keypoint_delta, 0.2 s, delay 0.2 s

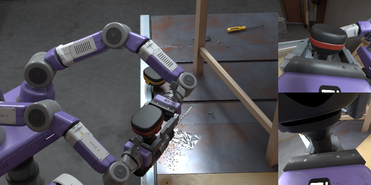R 21 1113 1091, 57 5 82, 82 1 -57, 39. L -1 1037 1054, -57 10 -81, -82 -1 57, 94. Camera 2155, -2 64 76, 100 3 0

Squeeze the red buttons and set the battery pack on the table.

R499496500508502495492501506 L498500501517499487484499511
